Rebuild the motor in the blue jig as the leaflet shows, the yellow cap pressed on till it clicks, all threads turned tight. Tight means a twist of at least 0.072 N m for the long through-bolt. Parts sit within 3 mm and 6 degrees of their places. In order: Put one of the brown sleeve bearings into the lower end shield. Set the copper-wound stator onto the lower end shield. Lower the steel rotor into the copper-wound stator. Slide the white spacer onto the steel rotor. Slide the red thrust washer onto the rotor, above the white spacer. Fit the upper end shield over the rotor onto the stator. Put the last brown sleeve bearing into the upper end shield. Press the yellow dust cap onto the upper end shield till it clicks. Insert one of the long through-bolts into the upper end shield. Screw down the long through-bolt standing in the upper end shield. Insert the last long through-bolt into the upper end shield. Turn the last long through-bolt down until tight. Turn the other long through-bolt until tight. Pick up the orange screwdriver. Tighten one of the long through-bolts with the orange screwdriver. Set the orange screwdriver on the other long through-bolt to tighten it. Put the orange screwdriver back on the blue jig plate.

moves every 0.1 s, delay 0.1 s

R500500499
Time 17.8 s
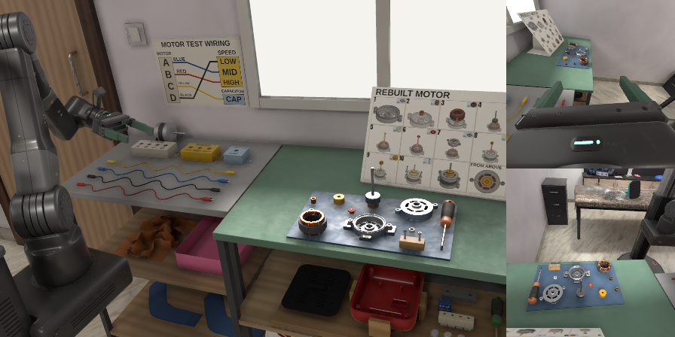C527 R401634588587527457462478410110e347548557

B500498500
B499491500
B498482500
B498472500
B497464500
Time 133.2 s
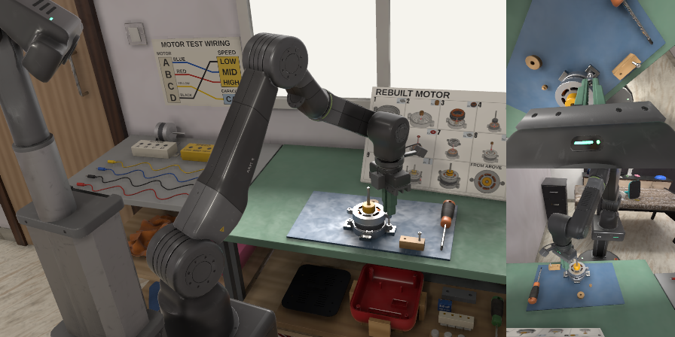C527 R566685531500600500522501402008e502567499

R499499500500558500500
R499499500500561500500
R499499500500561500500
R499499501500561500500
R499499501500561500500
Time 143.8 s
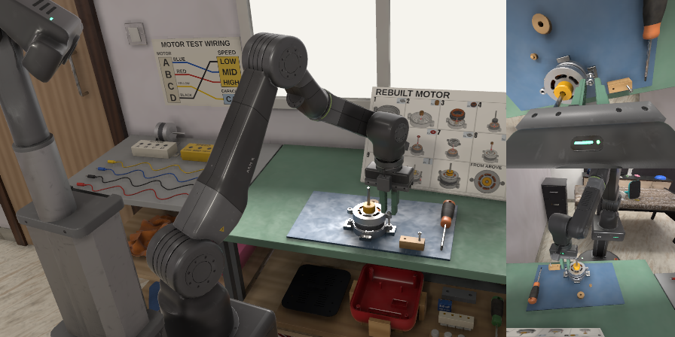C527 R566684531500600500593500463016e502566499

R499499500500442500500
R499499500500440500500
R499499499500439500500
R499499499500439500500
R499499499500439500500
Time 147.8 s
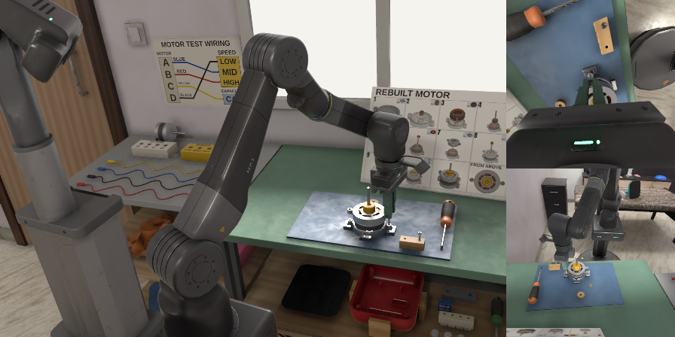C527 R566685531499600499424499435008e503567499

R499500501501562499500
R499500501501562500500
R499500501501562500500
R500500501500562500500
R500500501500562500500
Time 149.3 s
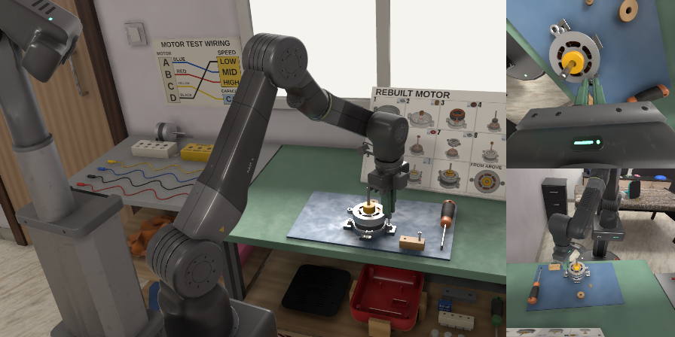C527 R565685532499600500589501546007e503567500

R500500499500561499500
R500500499500559499500
R500500499500554500500
R500500499500543500500
R499500499500531500510
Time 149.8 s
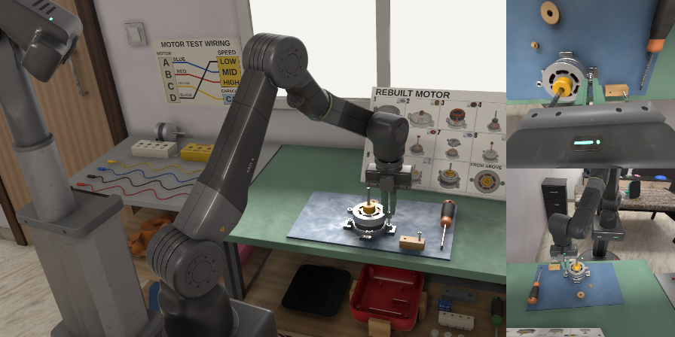C527 R566685532499600500588501452007e503567499

R499499499500517499509
hold
R499499500500501500500
hold
hold
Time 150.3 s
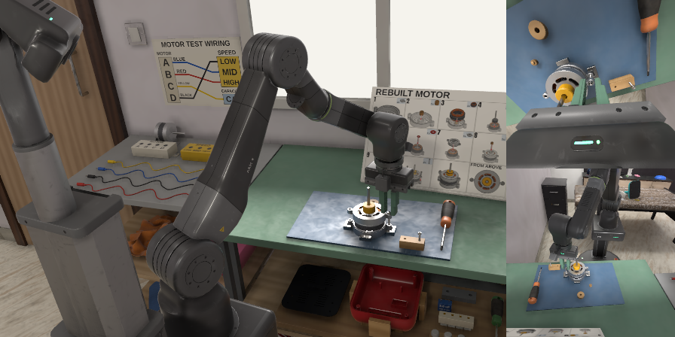C527 R566685531500600500579500439016e503567499

R499499499
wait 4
R499498500500480500500
R499497500500460500500
R499497500500448499500
R499498499500443499500
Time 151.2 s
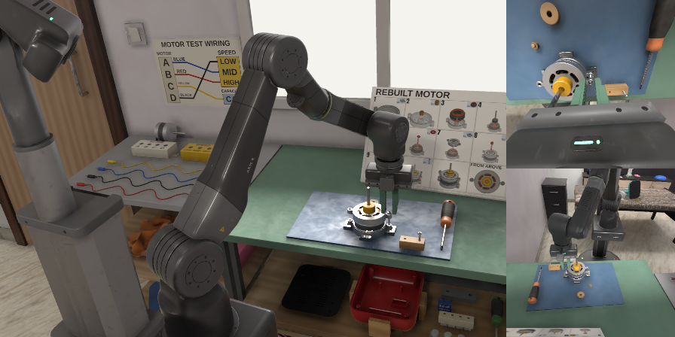C527 R566684532500600500596500472016e502567499

R499499499500439500500
R499499500500439500500
R499500500500439500500
R499499499500439500500
R499499499500439500500
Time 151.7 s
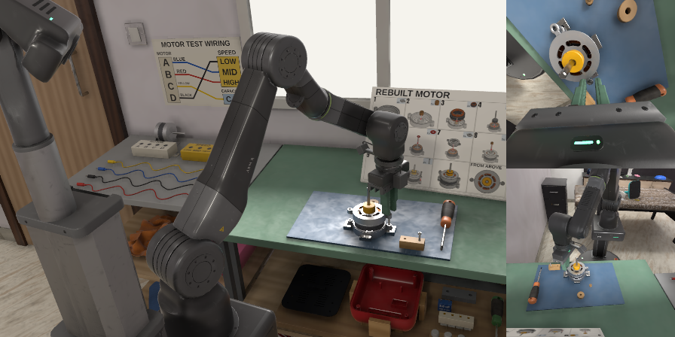C527 R566684531500600500559500581016e502566499

R499499500500439500500
R499500500500439500500
R499499500500439500500
R499499499500439500500
R499499499500438500500
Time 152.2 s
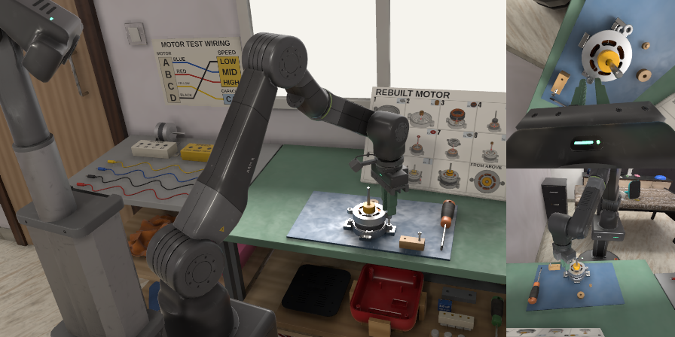C527 R566684531500600500453500588016e502566499

R499499499500438499500
R499499500500439499500
R499499500500439500500
R499499500500439500500
R499499499500439500500
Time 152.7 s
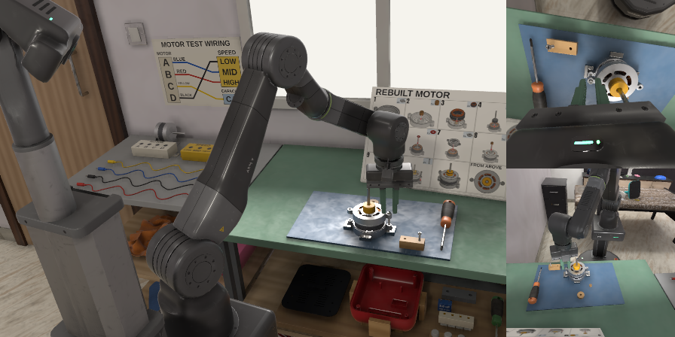C527 R566684531500600500400500496016e502566499

R499499499500439499500
R499500500500439499500
R499499500500439500500
R499499500500439500500
R499500499500439500500
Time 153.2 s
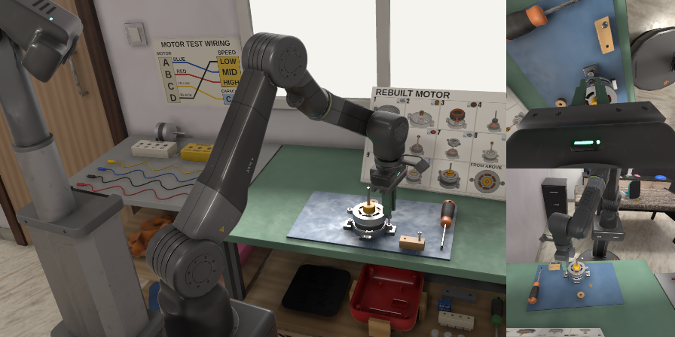C527 R566684532500600500460500408016e502566499

R499501499500442500500
R499502500500448500500
R499501500500458500500
R499500500500469500484
R499500499500483500500
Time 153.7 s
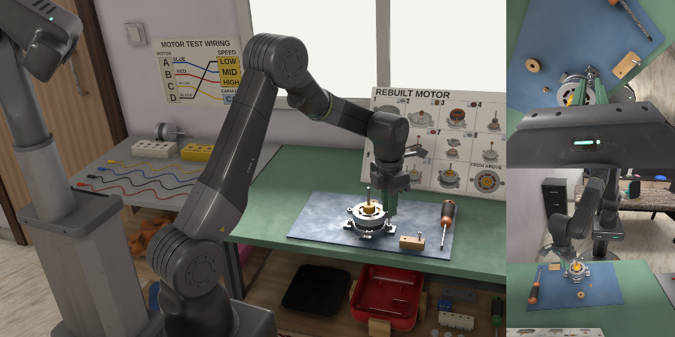C527 R566685532500600500543500410016e503567499

hold
R498500499
hold
hold
hold
hold
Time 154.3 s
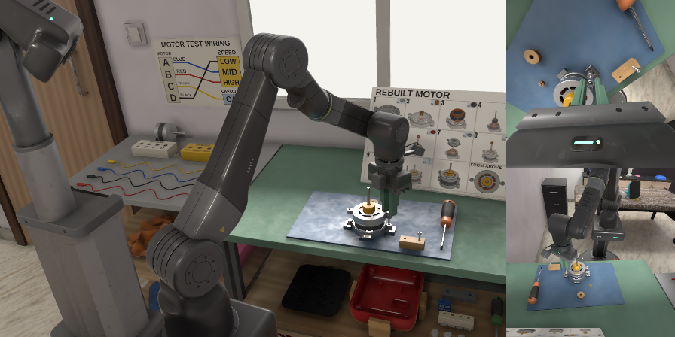C527 R566685532500600500548500412008e503567499

hold
hold
R499500499500519500500
R499500499500540500500
R499500500500553500500
R499500500500559500500
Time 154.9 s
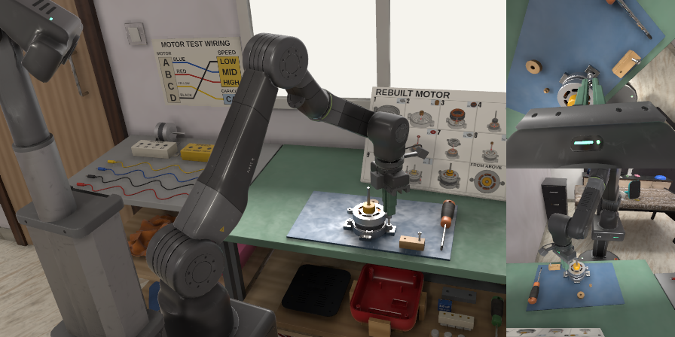C527 R566685531500600500513500401008e503567499

R499500500500561499500
R499500500500562499500
R499500500500562500500
R499500501501562500500
R499500501501562500500
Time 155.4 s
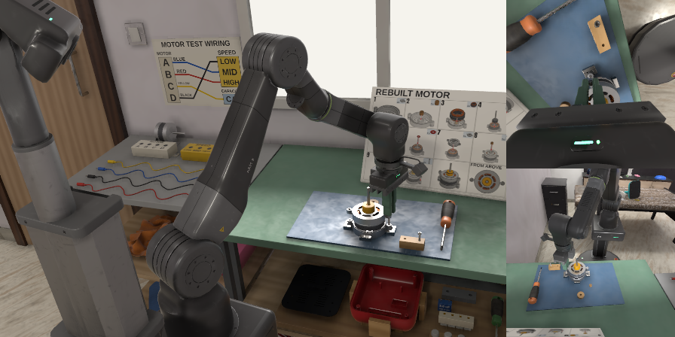C527 R566685531500600500417500444008e502567499

R499500501500562500500
R500500501500562500500
R500500502500562499500
R500500502500562499500
R501500502500562499500
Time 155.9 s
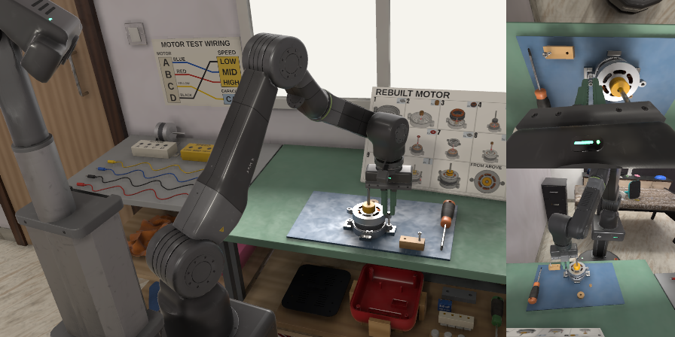C527 R565685531499600499413500550008e503567499

R501500501500562499500
R501500501500562499500
R501500501500563499500
R501500501500563498500
R502500500500562498500
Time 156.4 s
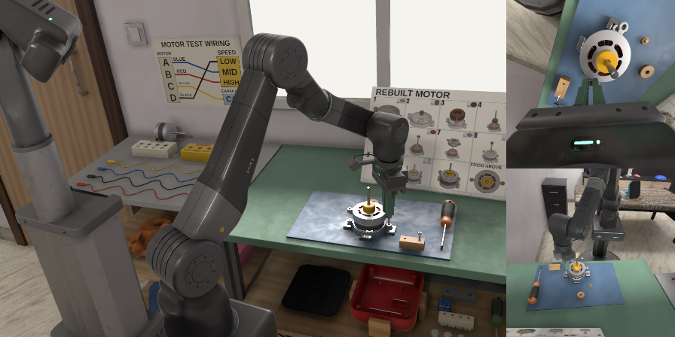C527 R565685531499600500508500600007e503567499

R502500500500562499500
R501500500500562499500
R501500499500562499500
R501500499500562499500
R501500499500562499500
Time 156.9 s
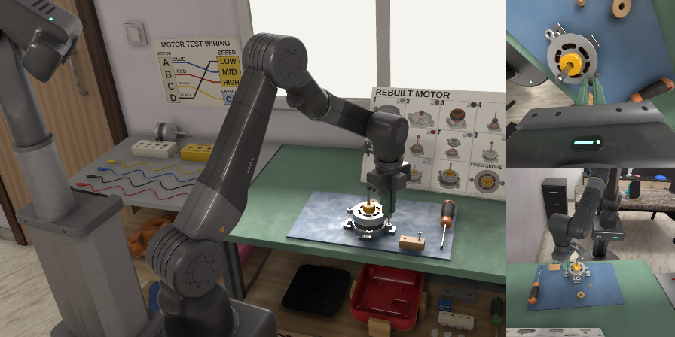C527 R565685532499600500593501536008e503567499

R500500499499558499500
R500500499499553499500
R500500499500543499500
R500500499500532499510
R499499499500518500509
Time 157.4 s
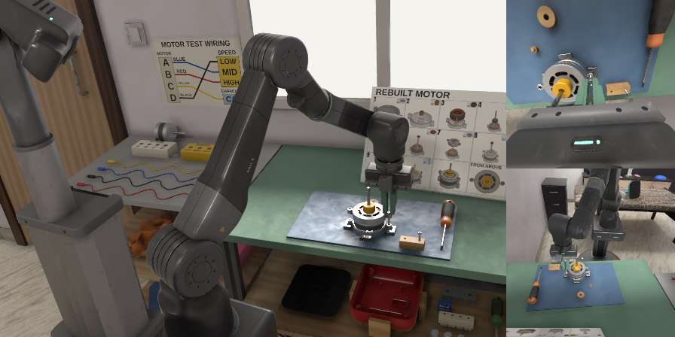C527 R566685532500600500585501448007e503567499

hold
R499499499
R499499499500500499500
hold
hold
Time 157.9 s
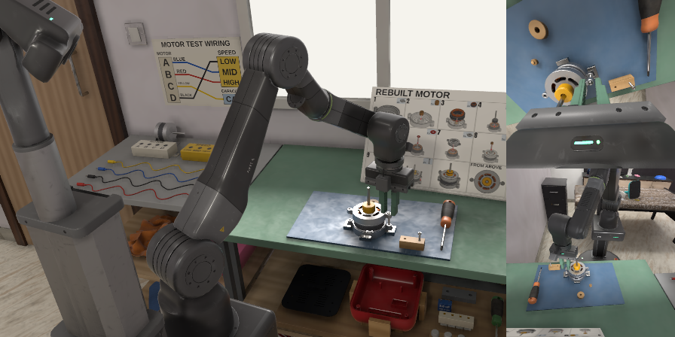C527 R566685531500600500579501439018e503567499

hold
hold
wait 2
R501493497500499500500
R504488494500495500500
R506489491500485500500
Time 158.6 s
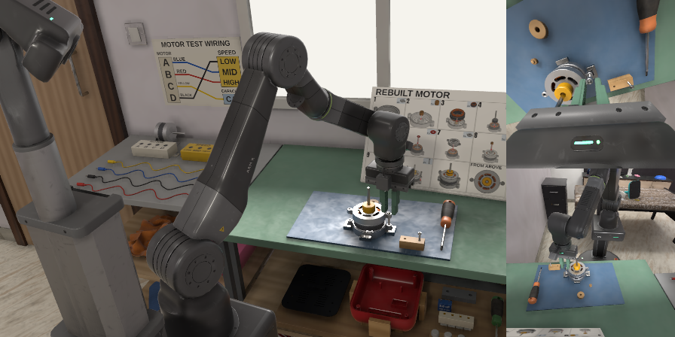C527 R567683530500600500581500442016e502566498

R506494490500473500510
R506497489500462500500
R506498490500453500500
R506499491500449499500
R506500491500449499500
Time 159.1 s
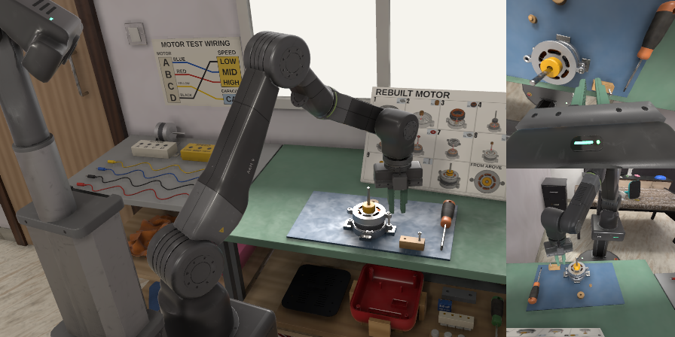C527 R570681525500600500600500509026e504565495

R506499490500449500500
R506499490500448500500
R506500491500448500500
R506500491500448500500
R506499490500448500500
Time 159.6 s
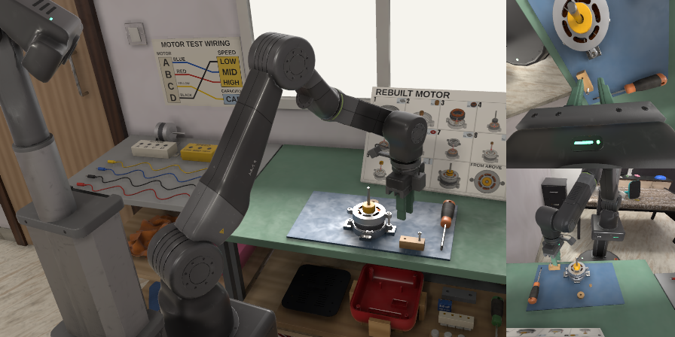C527 R574681520500600500551500586027e506566493

R505499490500448499500
R505500491500448499500
R506500491500449500500
R506501490500451500500
R506502490500454500500
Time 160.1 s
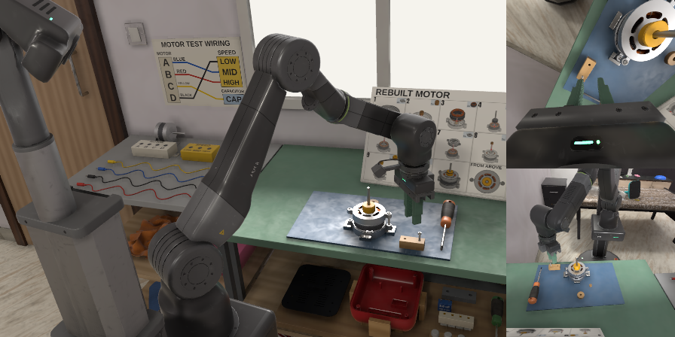C527 R578682515500600500461500592027e508566491

R506505490499464500500
R506507491499476499500
R503507495500488499500
R500505498
R499503499
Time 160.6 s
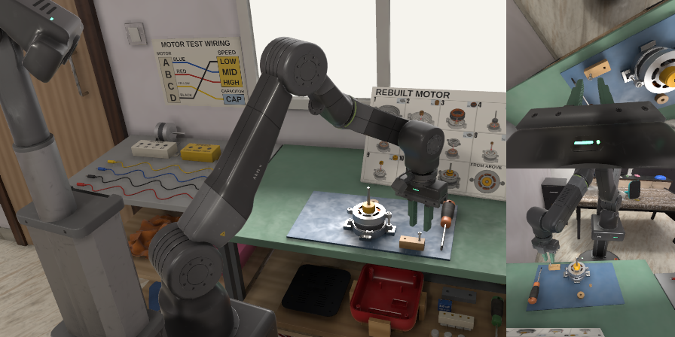C527 R580685512500600500428500570026e511568490

R499501499500500500500
hold
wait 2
R498504500
R498509500
R499509500
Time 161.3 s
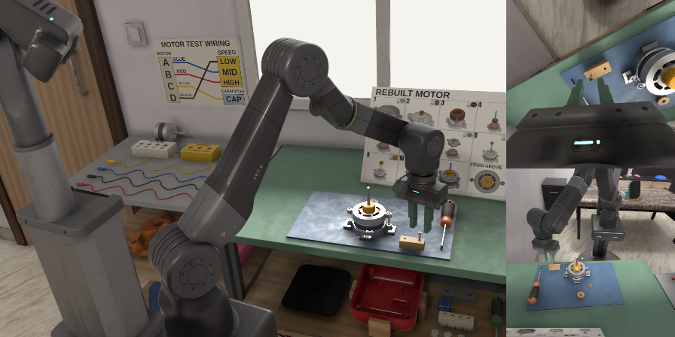C527 R580686512500600500428500570026e512569491

R499505500
hold
hold
R499499499500500500474
hold
hold
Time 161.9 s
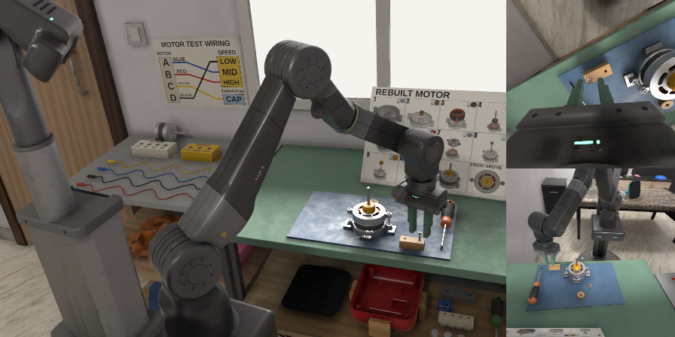C527 R580689512500600500428500570026e513570491

R499499500
hold
hold
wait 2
R499487500
R499474500
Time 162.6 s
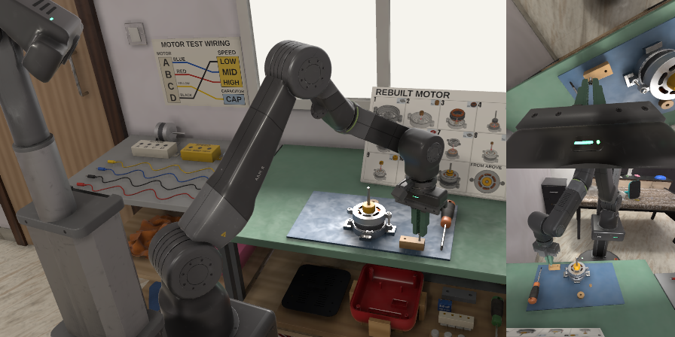C527 R580689512500600500428500570008e512569491

R496463500
R492461501500497500500
R485468504500487500500
R478479506500476500500
R473488506500463500500
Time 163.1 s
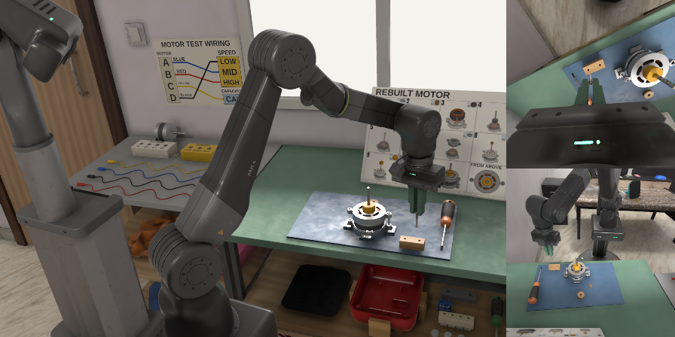C527 R576672513500600500420500560008e502561487

R473493506500453500500
R474497507500448500500
R475498507500447500500
R475499509500446500500
R476498510500446500500
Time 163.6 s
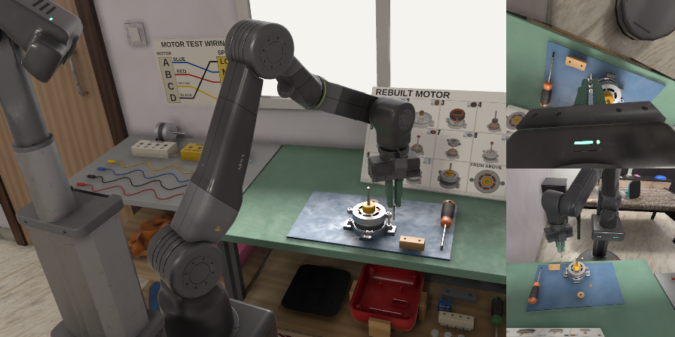C527 R563670517500600500403500476008e493556487

R478498513500446500500
R479498514500446500500
R481499516500446500500
R482499518500447500500
R483498519501447500500
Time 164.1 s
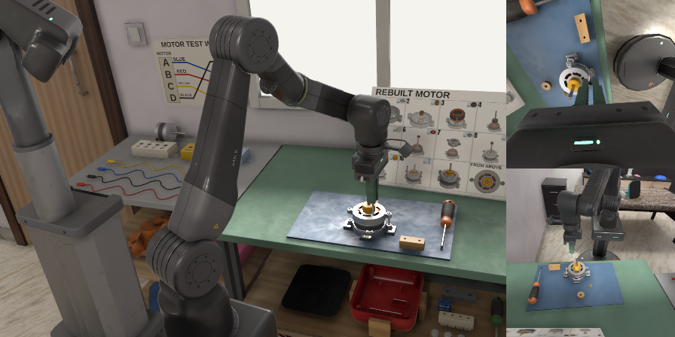C527 R552669525500600500467500406008e488554490

R484498520501447500500
R485499522500449500500
R485500524500454500500
R485504523500467500500
R487507520500481500500
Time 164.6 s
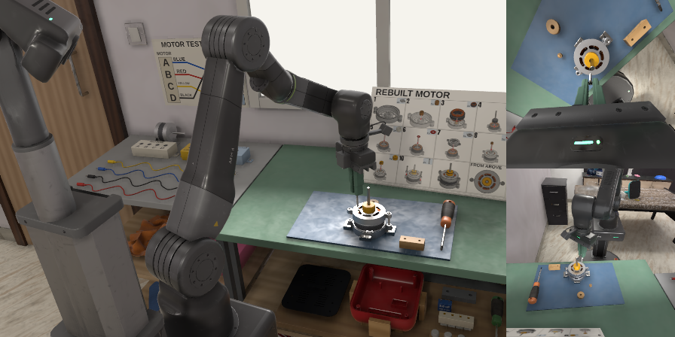C527 R544669537500600500553500415008e484555495

R492508512501492500500
R497507504
hold
R499501499500500500500
hold
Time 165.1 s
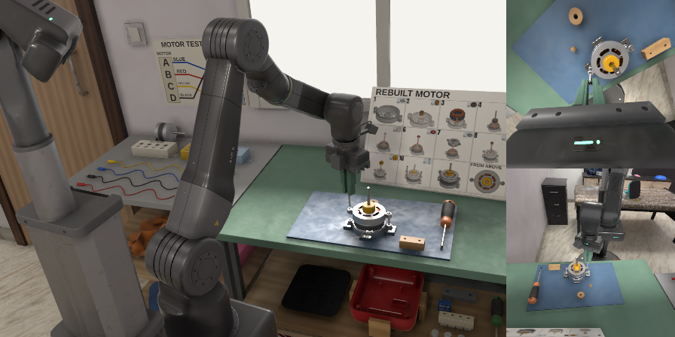C527 R542673542500600501562500422008e484556498

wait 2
R499500500
R499502500
R499504500
R499504499
R499503499
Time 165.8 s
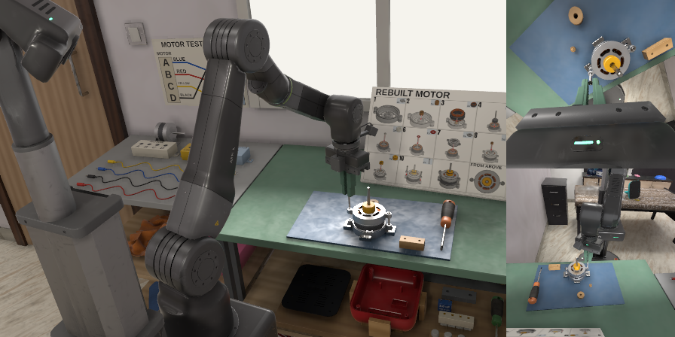C527 R542675542500600500562500422008e485557498

R499503499
R499504499
R499504500
R500504500
R500504500
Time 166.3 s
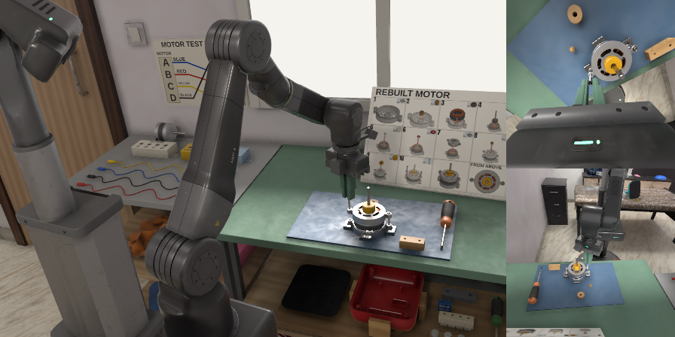C527 R542677542500600500562500422008e486558499

R499505499
R499505499
R499505499
R499504499
R499504499
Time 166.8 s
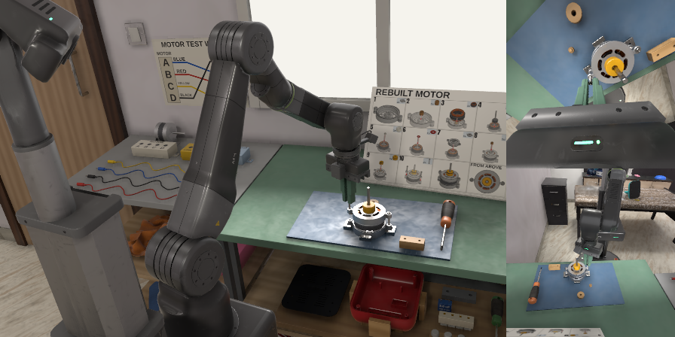C527 R542680542500600500562500422008e487559500

R500504500
R500505500
R499505499
R499505499
R499504499
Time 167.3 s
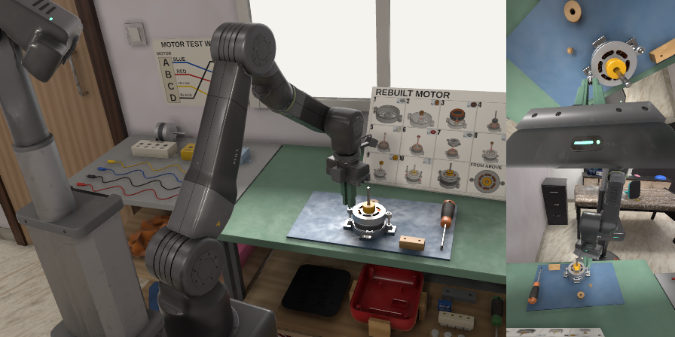C527 R542683542500600500562500422008e488560502

R499505499
R499505499
R499505499
R499499500
hold
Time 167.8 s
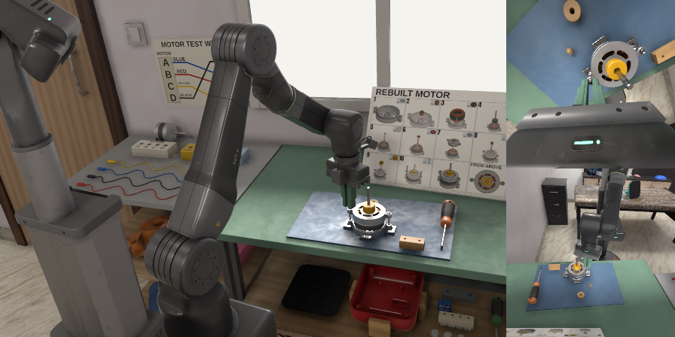C527 R542683542500600500562500422008e488560502

hold
hold
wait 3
R499498500
R499498499
hold
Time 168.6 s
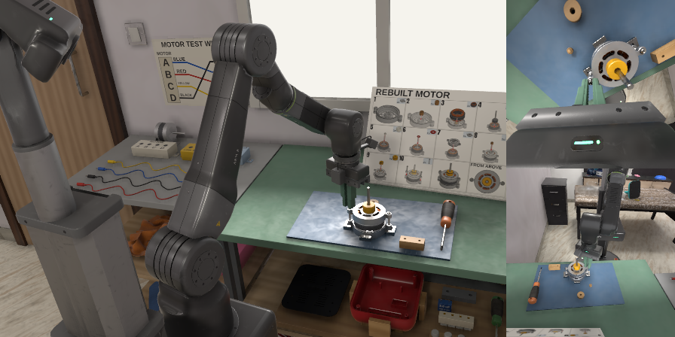C527 R542683542500600500562500422008e488560502

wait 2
R499500499
R499502499
R499504499
R499504499
R499503500
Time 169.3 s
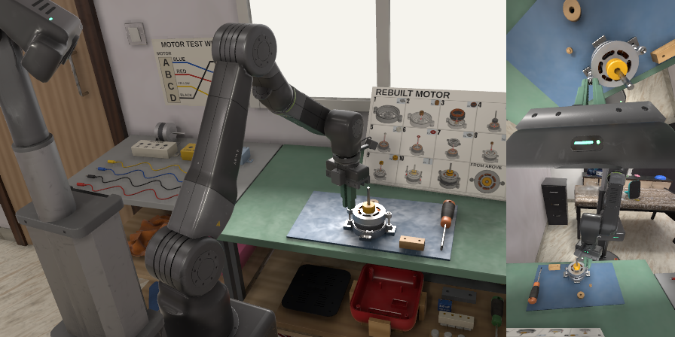C527 R541684541500600500562500422008e488561502

hold
hold
hold
R499500500500503500500
R499500500500519500500
R499500500500537500500
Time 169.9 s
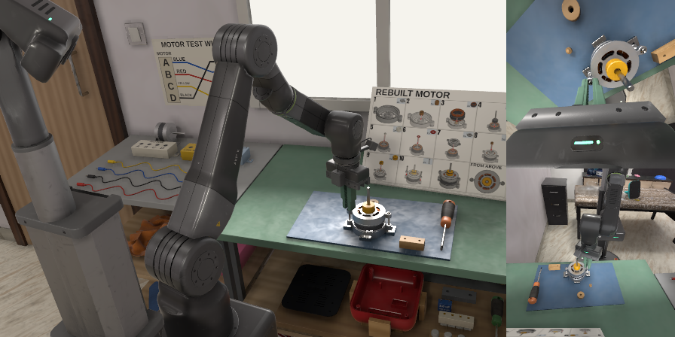C527 R541684541500600500559500419008e488561503

R499500500500551500500
R499500500500558500500
R499500500500561500500
R499500500500562500500
R499500500500561500500
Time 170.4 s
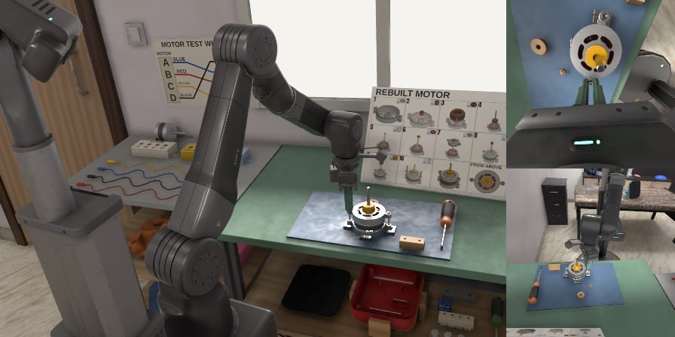C527 R541684542500600500465500406008e488561503

R499500500500561500500
R499500500500561500500
R499500499500561500500
R499500499501561500500
R499500499501561500500
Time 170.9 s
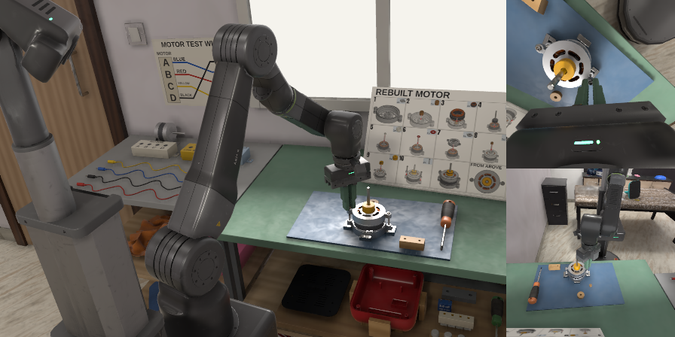C527 R542684542500600500400500490008e488561503

R499500499500561501500
R499500499500562501500
R499500500500562500500
R498500500500561500500
R498500500500561500500
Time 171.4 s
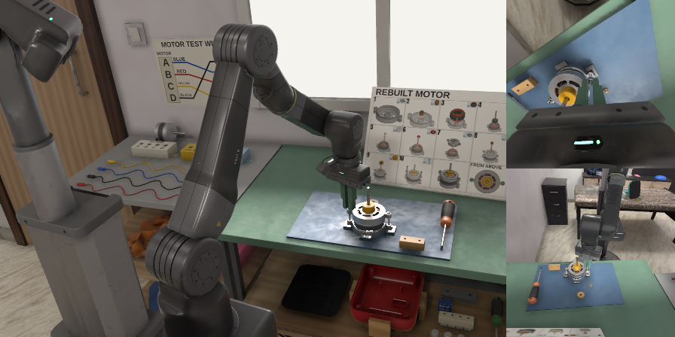C527 R542685542500600500449501586008e488561503

R498500500501561500500
R498500500501561500500
R498500500501561500500
R499500500500561501500
R499500500500561501500
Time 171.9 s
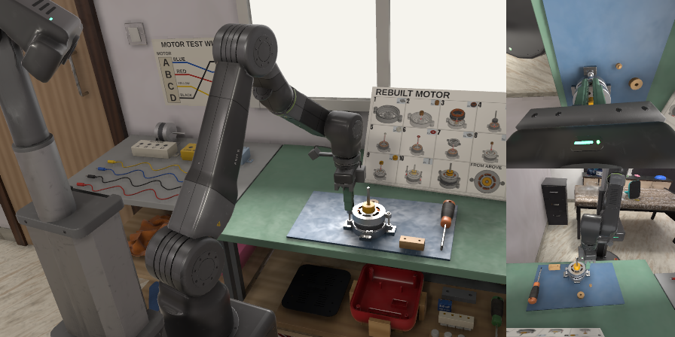C527 R542685541500600500555500584008e489561503

R499500500501561500500
R499500500501561499500
R499500500500558500500
R499500500500553500500
R499500500500542500500
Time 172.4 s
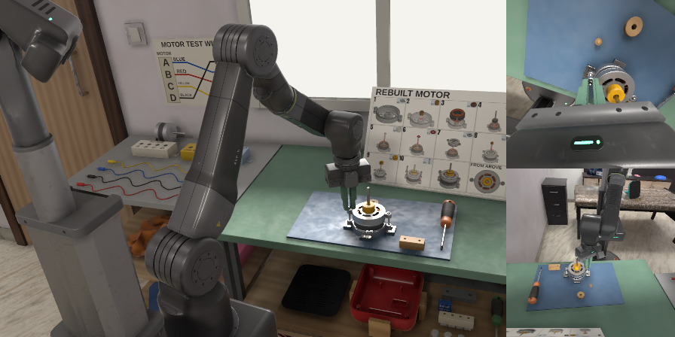C527 R542685541500600500600500491008e489561503

R499500500500530500500
R499500500500517500500
hold
hold
hold
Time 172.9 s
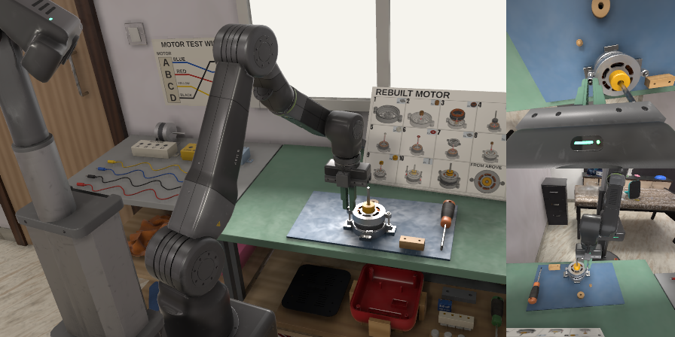C527 R542685541500600499589500454008e489561503

R499500500501500499510
R499500500501500499508
R499500500500499500500
hold
hold
